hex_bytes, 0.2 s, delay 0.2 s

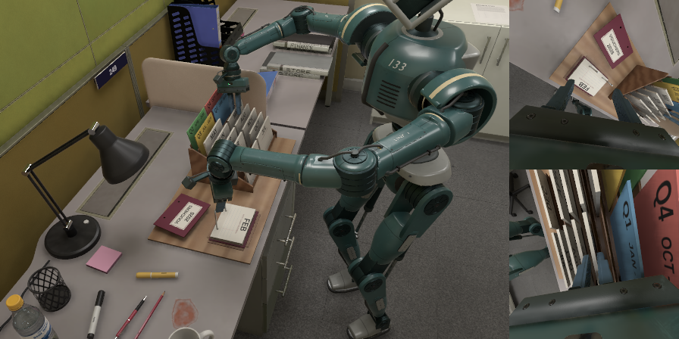R -86 883 1310, 7 93 -36, -94 18 28, 13. L -118 818 804, -16 94 30, -22 -33 92, 70. Base. Camera 1047, -1 67 74, 100 2 0

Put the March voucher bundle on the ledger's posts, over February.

804802805800800800FF28008008008008008005D1800800800
